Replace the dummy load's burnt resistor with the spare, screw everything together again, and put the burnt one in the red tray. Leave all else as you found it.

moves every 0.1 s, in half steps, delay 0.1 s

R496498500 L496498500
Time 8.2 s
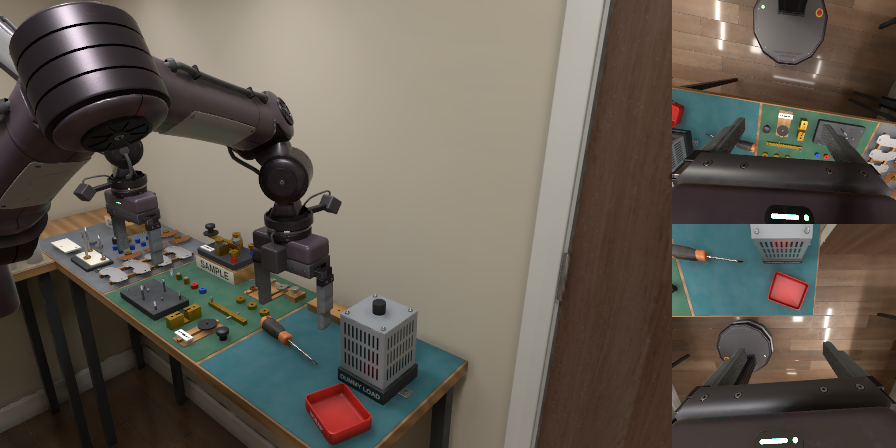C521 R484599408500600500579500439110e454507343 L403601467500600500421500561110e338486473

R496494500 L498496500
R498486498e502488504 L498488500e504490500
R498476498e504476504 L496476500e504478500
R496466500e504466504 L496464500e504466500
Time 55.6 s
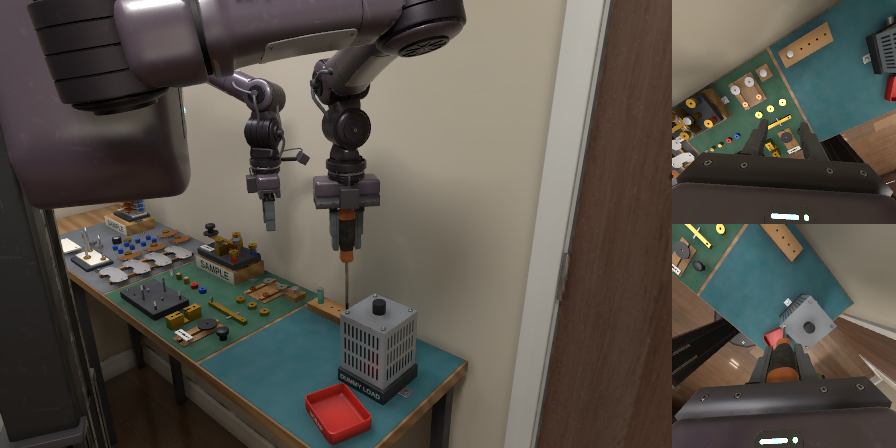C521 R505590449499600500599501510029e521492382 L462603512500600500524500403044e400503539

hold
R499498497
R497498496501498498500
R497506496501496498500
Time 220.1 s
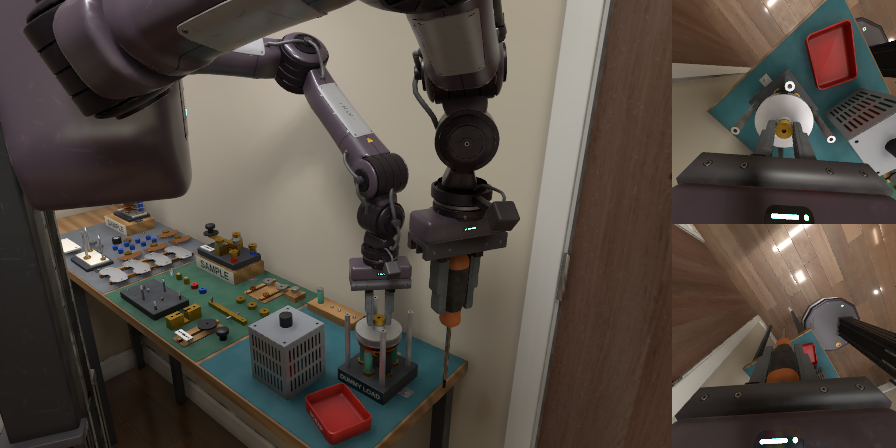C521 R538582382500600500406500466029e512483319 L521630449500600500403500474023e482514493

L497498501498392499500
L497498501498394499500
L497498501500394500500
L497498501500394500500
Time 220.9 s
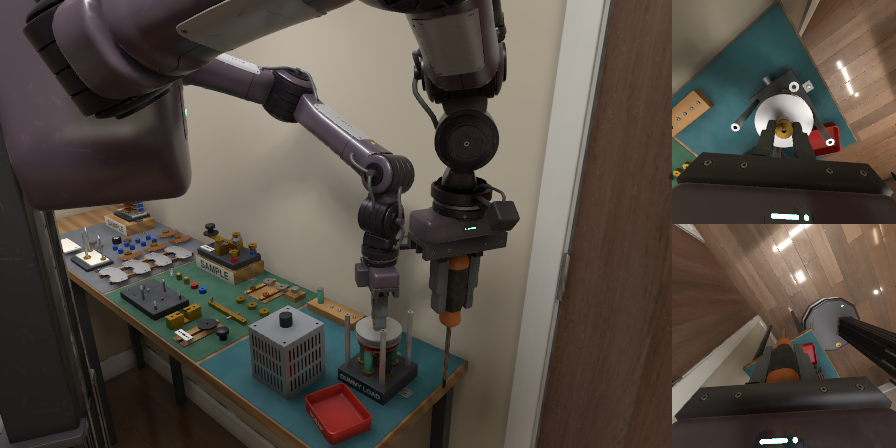C521 R538582382500600500406500466029e512483319 L521630449500600500533500406023e475529498

L498498503501394498500
L496498503501394498500
L496498503500394500500e490520494
L496498503498394499500
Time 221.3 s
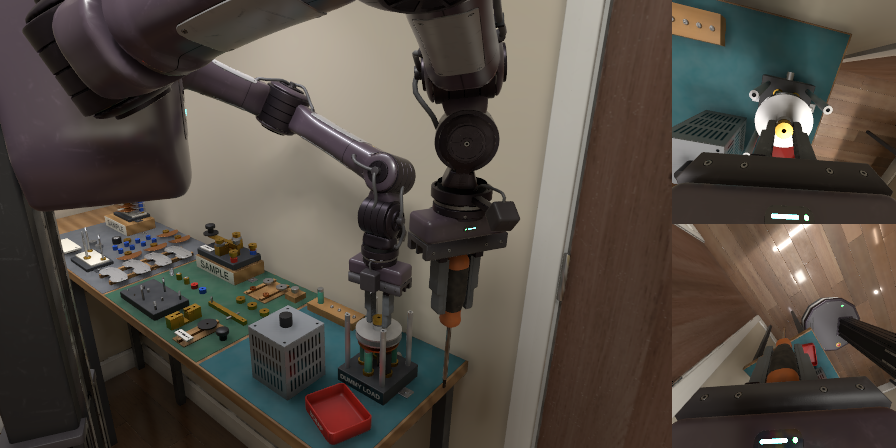C521 R538582382500600500406500466029e512483319 L521630449500600500592500460023e472535498

L496498503500394500500
L496498503500394500500
L496498503500394500500
L496498503500394500500e493516492
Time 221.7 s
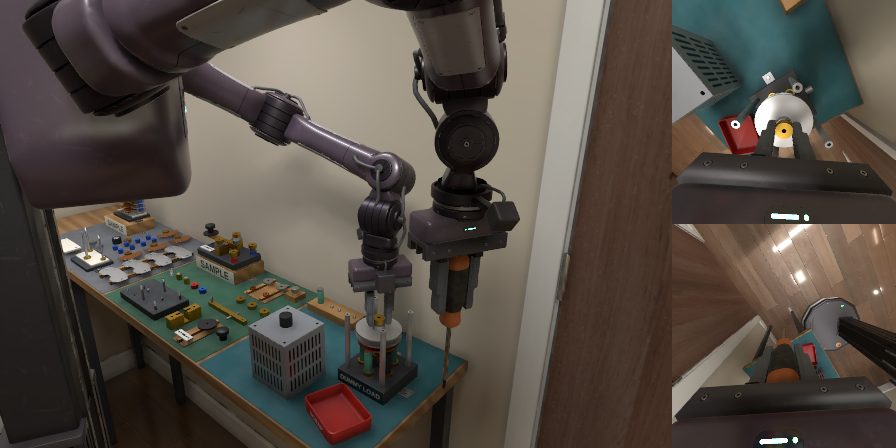C521 R538582382500600500406500466029e512483319 L521630449500600500592500540023e468541498

L496498503500392500500e501504494
L497498501500394500500e503502495
L499498502500394500500e502500497
L499498502500394500500e504496497
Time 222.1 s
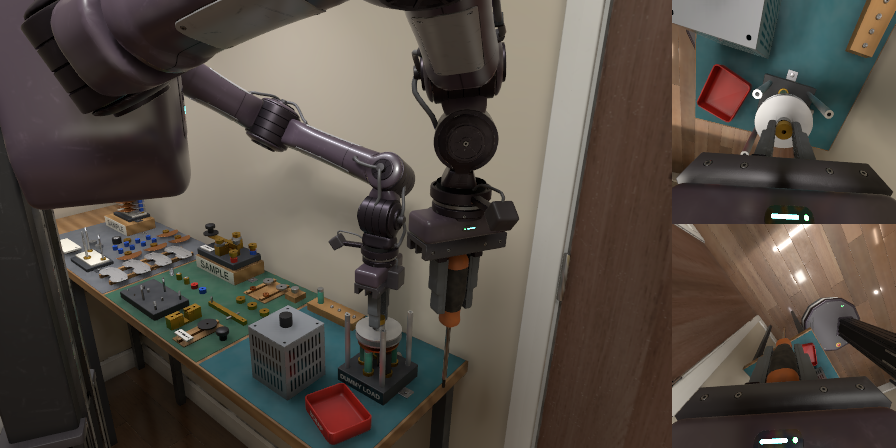C521 R538582382500600500406500466029e512483319 L521630449500600500534500594022e468542497

L499498502500394500500e502500497
L499498502500400500510
L499498502500438500500
hold
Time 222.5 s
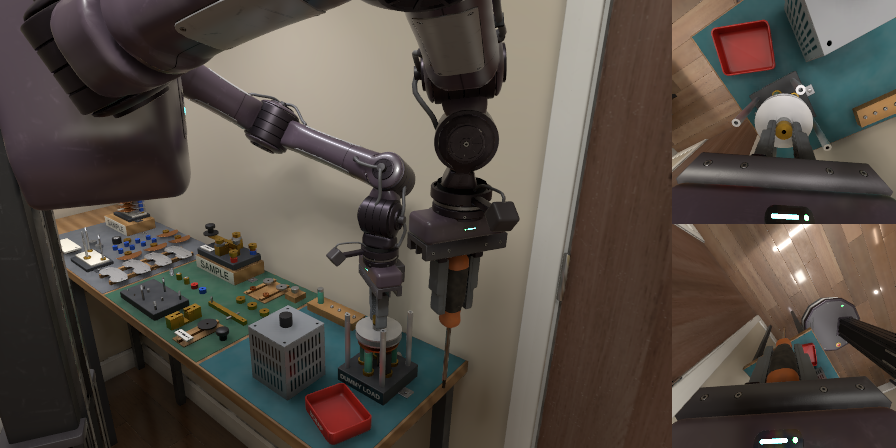C521 R538582382500600500406500466029e512483319 L521629449500600500460500592022e467544497

hold
hold
hold
L497498501500508500500
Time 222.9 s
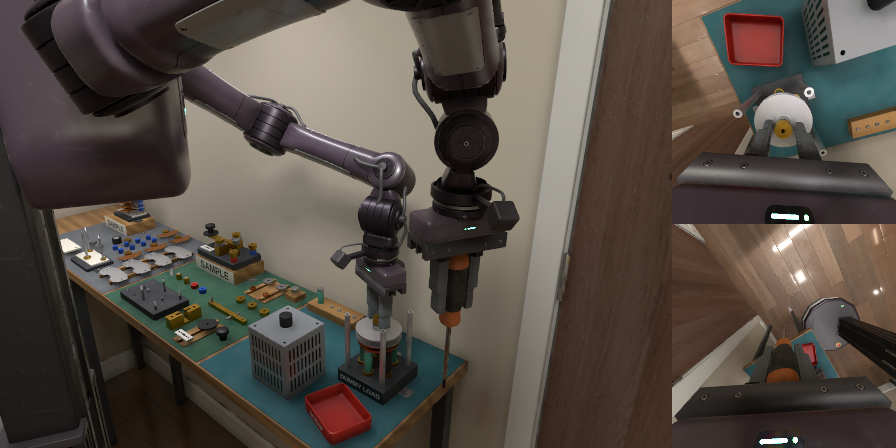C521 R538582382500600500406500466029e512483319 L521629450500600500457500590032e467543497

L496498500499542497500
L496498500498580499500
L497498501500598500500e520472502
L500498500500602500500
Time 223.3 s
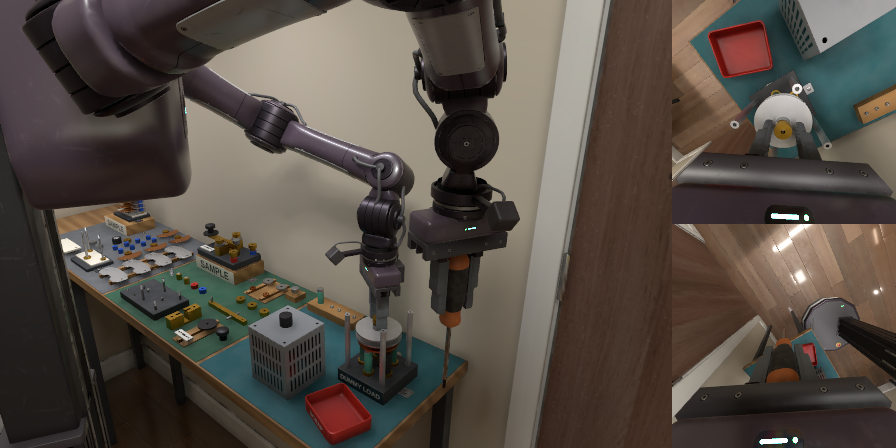C521 R538582382500600500406500466029e512483319 L521629450500600500497500600032e469540498

L497498501500600500500
L497498501500600500500
L496498503500600500500
L496498500500600500500
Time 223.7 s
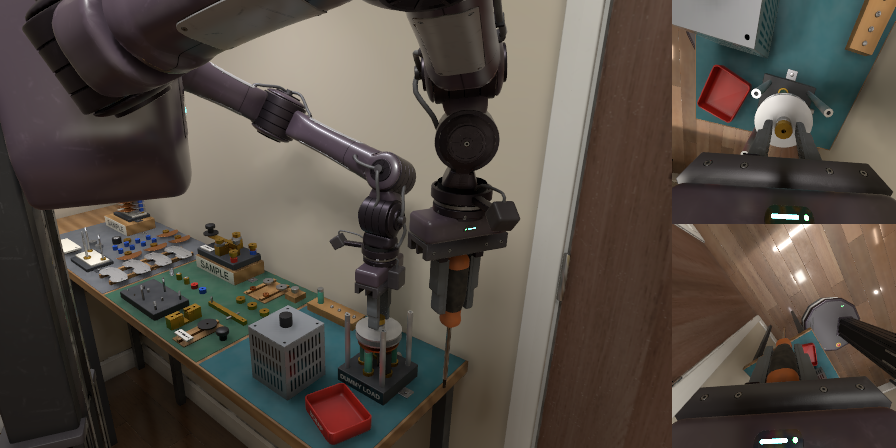C521 R538582382500600500406500466029e512483319 L521629449500600500568500573032e472535498

L495498502501600498500e517470498
L497498501500600500500
L499498502500600500500
L497498501500602500500
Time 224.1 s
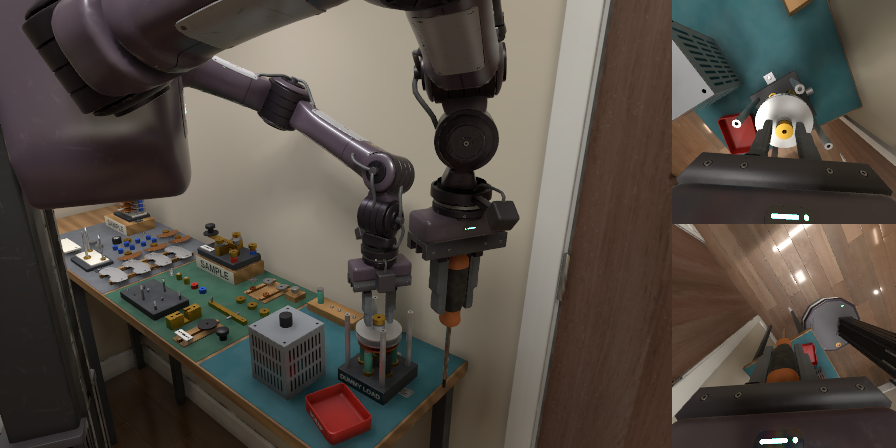C521 R538582382500600500406500466029e512483319 L521629449500600500600500504032e475529498

L497498501500600500500
L497498501498600499500
L497498501498600499500e517468491
L496498503500600500500
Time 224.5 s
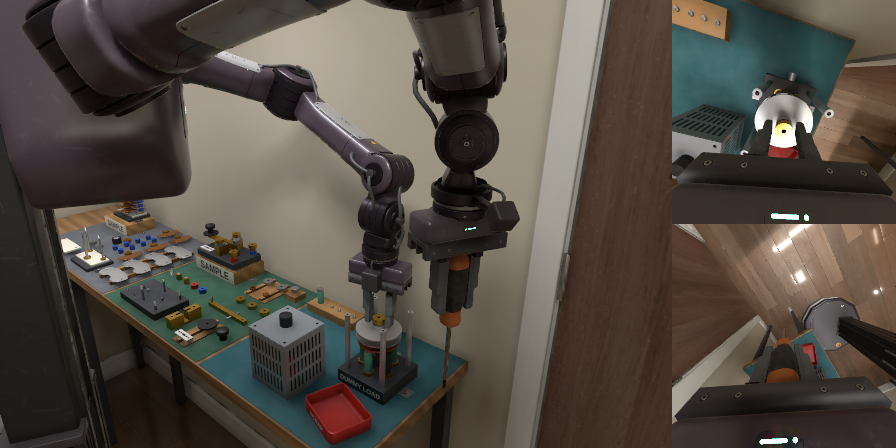C521 R538582382500600500406500466029e512483319 L521629449500600500574500433032e478522497

L497498501500600500500
L496498500500600500500
L497498501500600500500
L497498501500600500500e517468477
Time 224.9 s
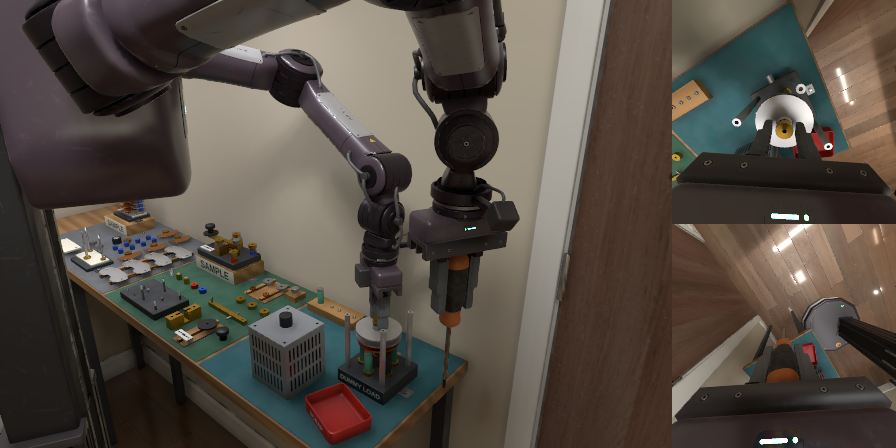C521 R538582382500600500406500466029e512483319 L521629449500600500506500400032e481516494

L496498503500600500500
L497498501498600499500
L497498501498600499500e507484488
L496498503500600500500e499500497
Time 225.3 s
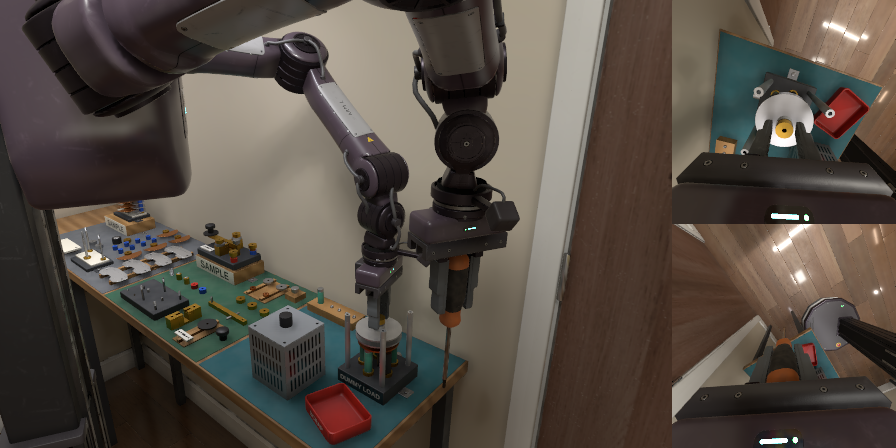C521 R538582382500600500406500466029e512483319 L521629449500600500434500425032e483509491

L498500503500600500500e498504499
L498500503500592500500e502508497
L497498501501558498500
hold
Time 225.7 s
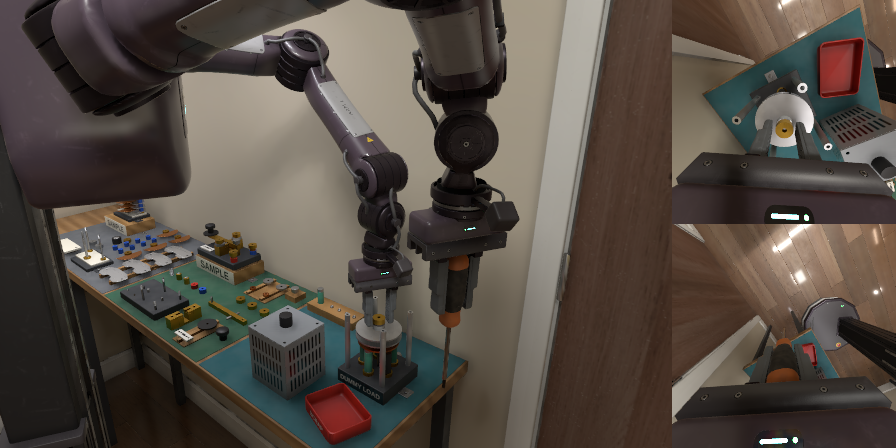C521 R538582382500600500406500466029e512483319 L521630450500600500401500485032e483510491

L497498501500502500500
hold
hold
L497498501500500500468
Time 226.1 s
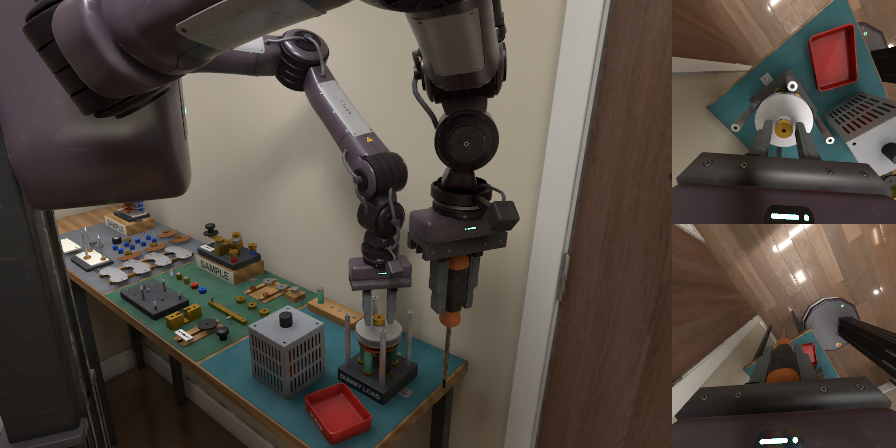C521 R538582382500600500406500466029e512483319 L521629449500600500401500489032e483510491

hold
hold
hold
hold
hold
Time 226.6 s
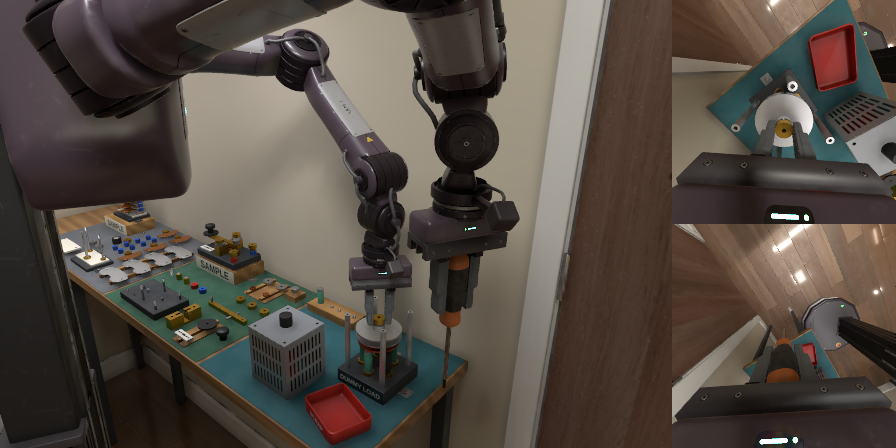C521 R538582382500600500406500466029e512483319 L521629449500600500401500489024e483510491

L497498501498492499500
L497498501498456499500
L497498501500420500500
L497498501500404500500
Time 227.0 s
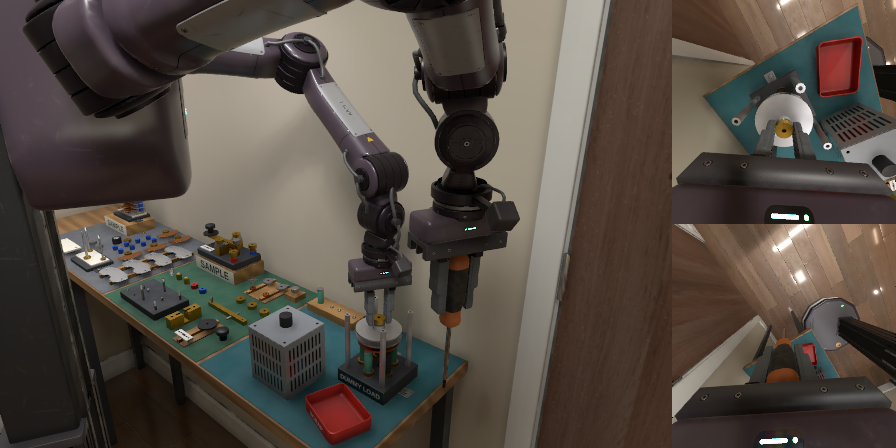C521 R538582382500600500406500466029e512483319 L521629449500600500409500458024e482513493

L497498501500400500500
L497498501500400500500
L497498501500398500500
L497498501500398500500
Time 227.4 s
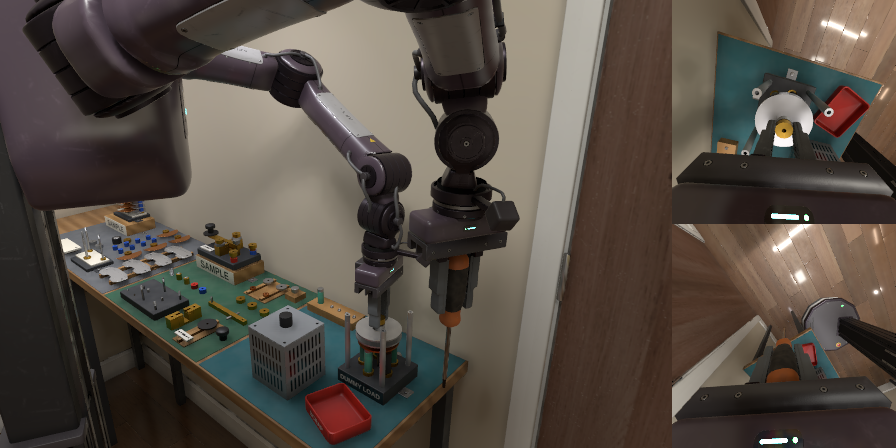C521 R538582382500600500406500466029e512483319 L521629449500600500465500406024e479520496

L497498501500400500500
L499498502501400498500
L499498502501400498500
L498498503500400500500
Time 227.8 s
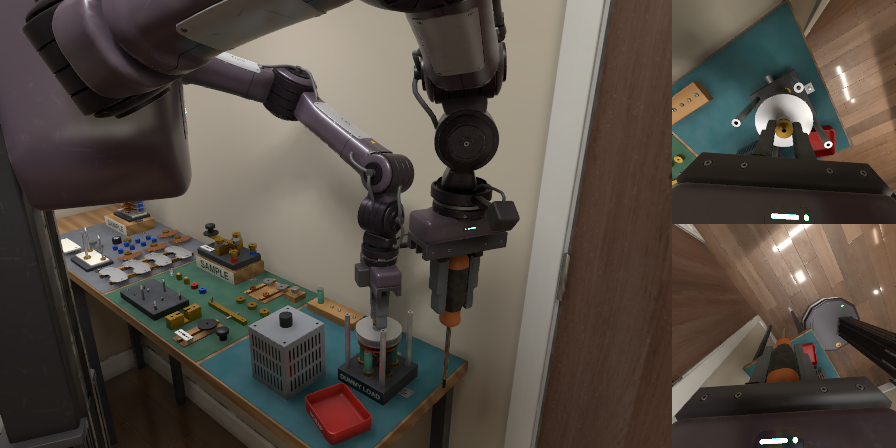C521 R538582382500600500406500466029e512483319 L521629449500600500541500409024e476527498

L498498503500400500500
L498498503500400500500
L498498503501400498500
L498498503501398498500
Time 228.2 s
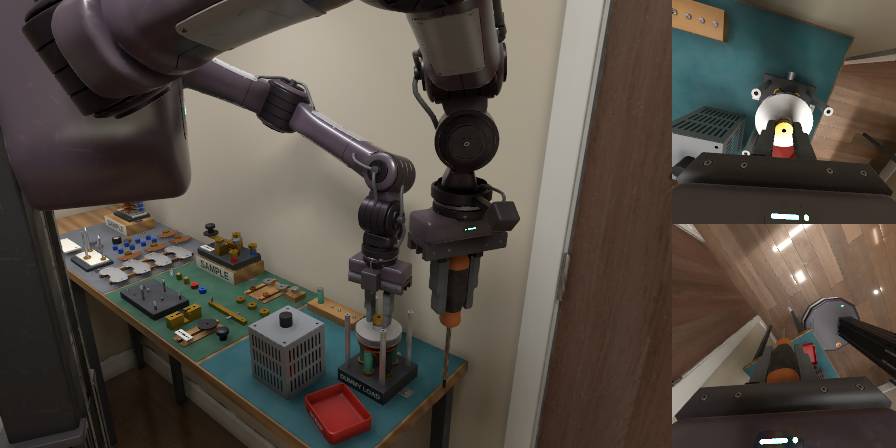C521 R538582382500600500406500466029e512483319 L521629449500600500593500463024e472534499

L496498503500398500500
L496498503500400500500e492518493
L496498503500400500500
L496498503500400500500
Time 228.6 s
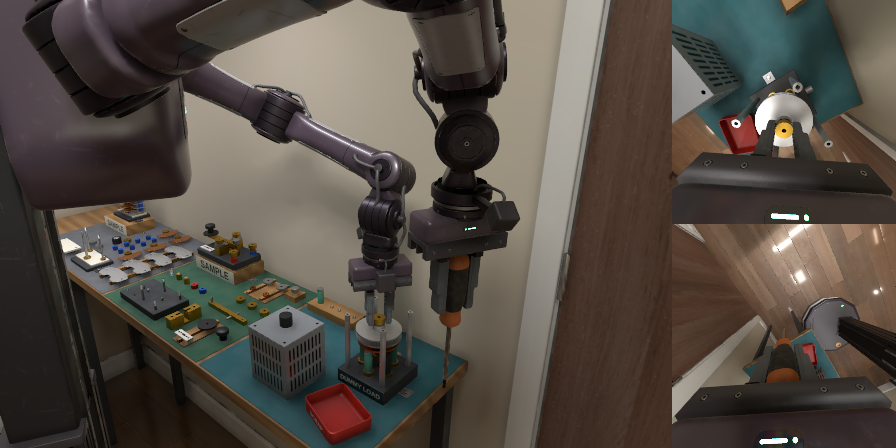C521 R538582382500600500406500466029e512483319 L521629449500600500592500539024e470538498

L496498503500400500500
L496498503500400500500e498506495
L496498503500400500500e504496497
L496498503500400500500e504496497
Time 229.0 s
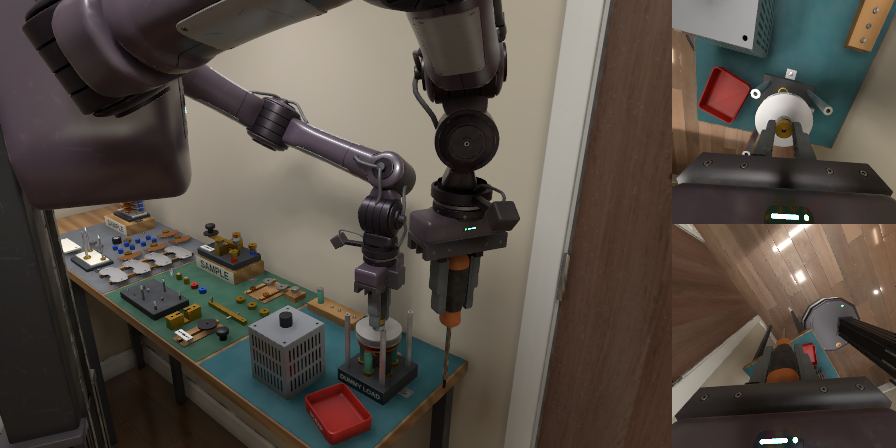C521 R538582382500600500406500466029e512483319 L521629449500600500539500592024e468541498

L496500503500400500500e502500497
L496498503500400500500e502500497
L496498503500406500510
L496500503500442500508
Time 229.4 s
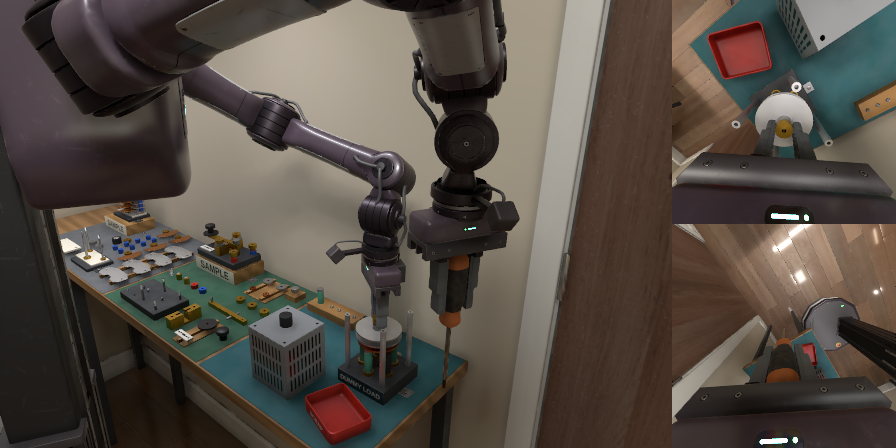C521 R538582382500600500406500466029e512483319 L521629449500600500465500594024e467542497

hold
L497498501500498500500
L497498498500508500500
L497498498500544500500
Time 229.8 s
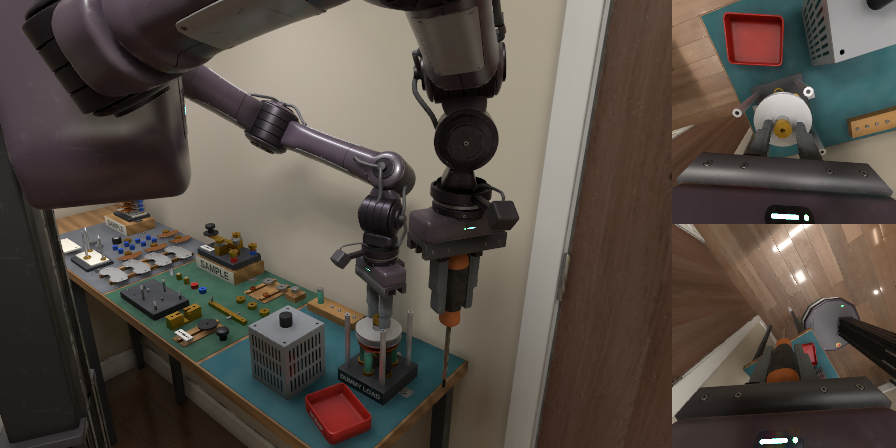C521 R538582382500600500406500466029e512483319 L521629450500600500459500591032e467542497

L497498501500582500500e514476503
L497498501498598499500
L497498501500600500500
L497498501500600500500
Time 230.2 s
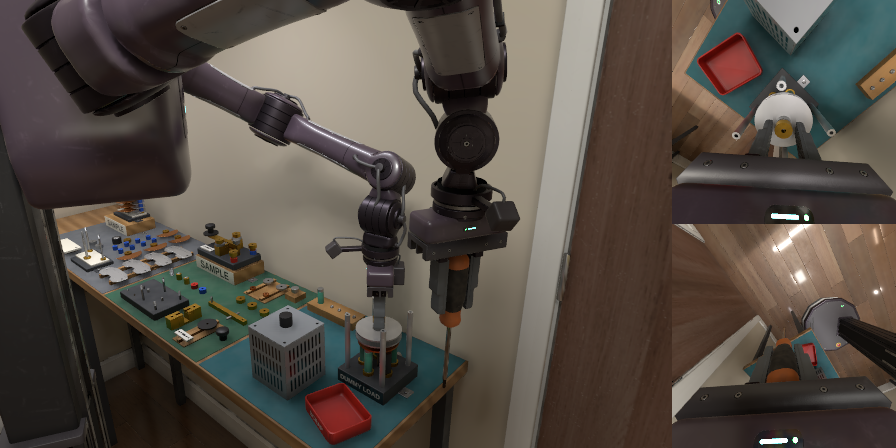C521 R538582382500600500406500466029e512483319 L521629449500600500527500596032e470538498

L497498501500600500500
L496498503500600500500e516470500
L496498500500600500500
L497498501500600500500
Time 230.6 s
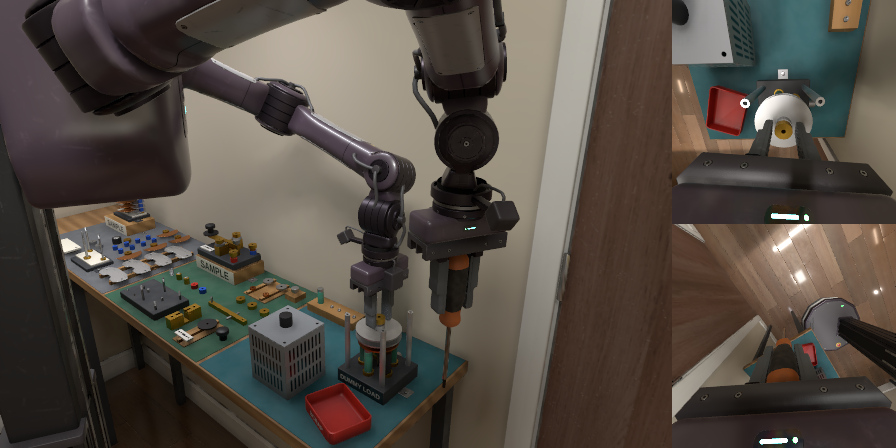C521 R538582382500600500406500466029e512483319 L521629449500600500586500550032e473532498

L497498501500600500500
L497498501498600499500
L497498501498602499500e517470494
L497498501500600500500
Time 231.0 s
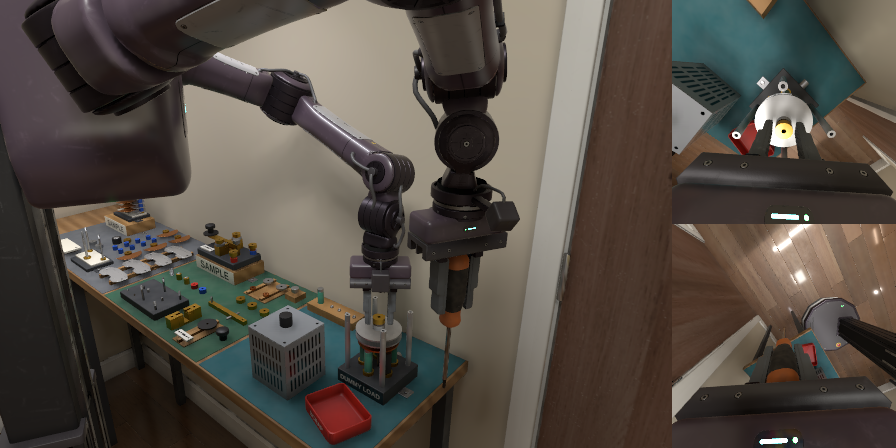C521 R538582382500600500406500466029e512483319 L521629449500600500597500475032e476526498

L497498501500600500500
L496498503500600500500
L497498501501600498500
L497498501501600498500e515468485
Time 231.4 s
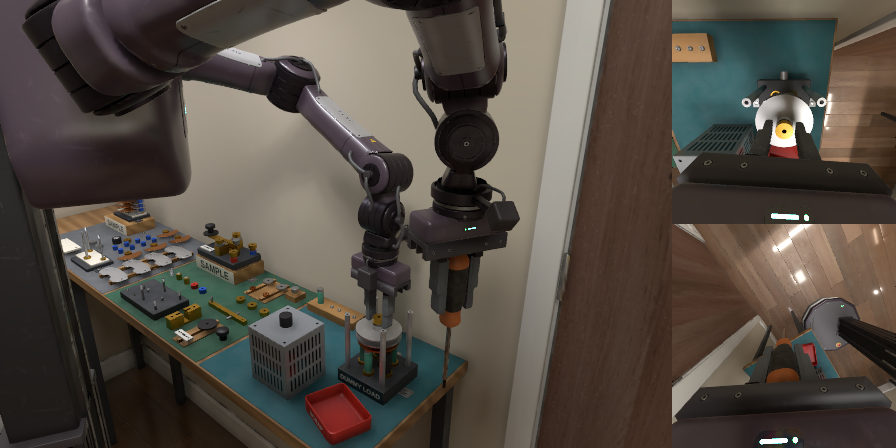C521 R538582382500600500406500466029e512483319 L521629449500600500552500414032e479520496

L497498501500600500500
L497498501500600500500
L497498501500600500500
L497498501500600500500
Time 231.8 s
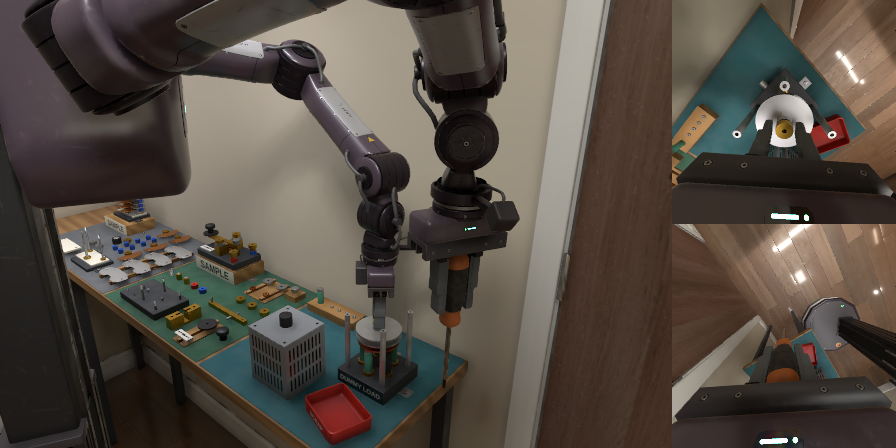C521 R538582382500600500406500466029e512483319 L521629449500600500477501403032e482513493

L496498503500600500500e507480488
L497498501500600500500e504498493
L496500503499600502500e502506497
L496500503499600502500e503504495
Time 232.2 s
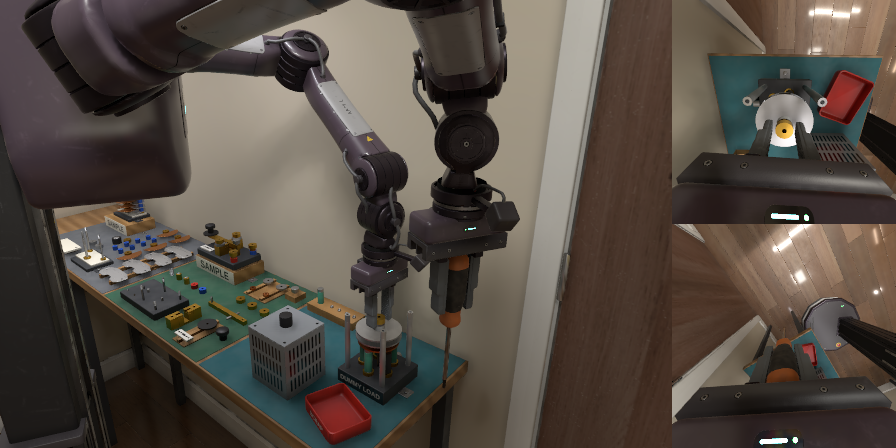C521 R538582382500600500406500466029e512483319 L521629449500600500415500447032e483510491

L497498501500592500500e499500497
L498498499498558499500
hold
L496498503501502498500
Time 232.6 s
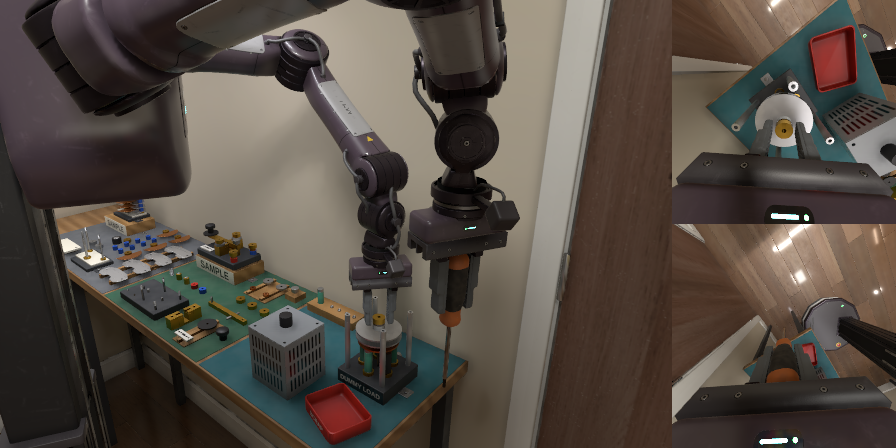C521 R538582382500600500406500466029e512483319 L521629449500600500401500489032e483510491

hold
L497498501500500500500
hold
hold
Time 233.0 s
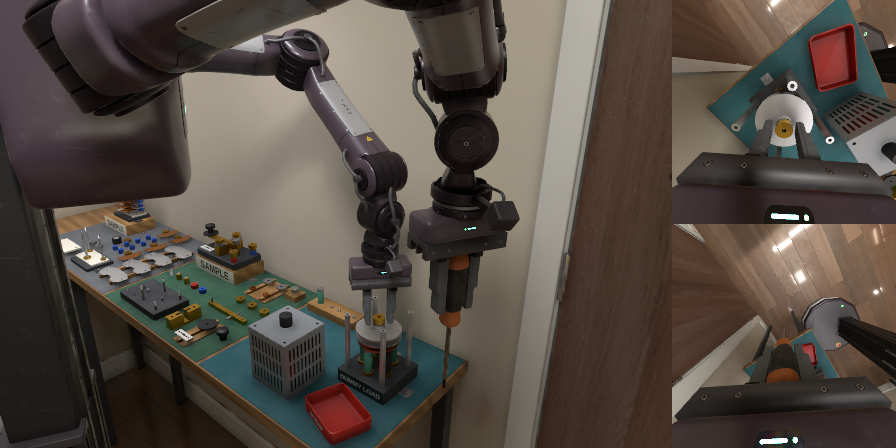C521 R538582382500600500406500466029e512483319 L521629449500600500401500489032e483510491

L496498503500500500468
hold
hold
L497500501
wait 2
L497500501500492500500
